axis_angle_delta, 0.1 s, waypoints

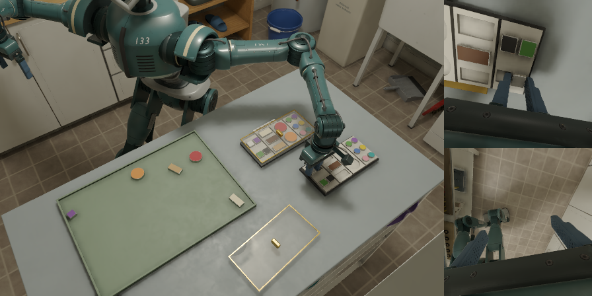R 310 -367 170, 0 0 -100, 0 -100 0, 110. L 127 667 34, -1 -1 -100, 88 -47 0, 25. Base. Camera 812 702 958, -54 -28 -79, -47 88 0

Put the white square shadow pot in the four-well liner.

right position: 0.0 0.0 0.1
left position: 0.1 0.0 0.3; rotation: -0.21 -0.12 -0.97 0.6; gripper: 2.6
base: 0.0 0.0 0.0
